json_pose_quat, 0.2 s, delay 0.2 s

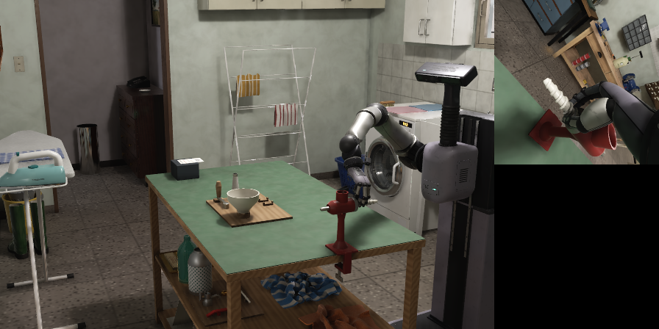R 546 109 156, 15 0 -99, 10 99 2, 20, tips 12 23 104, 19 54 105, 5 56 105, -9 36 47. Base. Camera 1717 1601 784, -43 -86 -26, -89 45 -1
{"arm": {"position": [0.546, 0.109, 0.156], "rotation": [0.076, 0.051, 0.996, 0.005], "gripper": 0.020, "thumb": [0.012, 0.023, 0.104], "index": [0.019, 0.054, 0.105], "middle": [0.005, 0.056, 0.105], "ring": [-0.009, 0.036, 0.047]}, "base": [0.000, 0.000, 0.000]}

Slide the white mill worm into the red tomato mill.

{"arm": {"position": [0.547, 0.109, 0.156], "rotation": [0.078, 0.051, 0.996, 0.005], "gripper": 0.023, "thumb": [0.013, 0.020, 0.104], "index": [0.020, 0.056, 0.105], "middle": [0.006, 0.058, 0.105]}}
